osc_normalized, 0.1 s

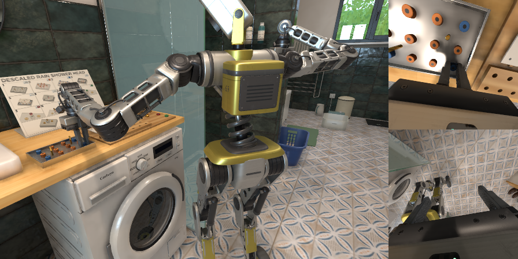R 241 -330 1130, 0 0 -100, 0 -100 0, 110. L 152 609 911, 0 0 -100, 66 -75 0, 14. Base. Camera -689 356 1257, 90 -23 -37, -25 -97 -2

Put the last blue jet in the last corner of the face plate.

[0.000, 0.000, 0.000, 0.000, 0.000, 0.000, -1.00, 0.000, 0.000, 0.000, 0.000, 0.000, 0.000, 0.56, 0.000, 0.000, 0.000]
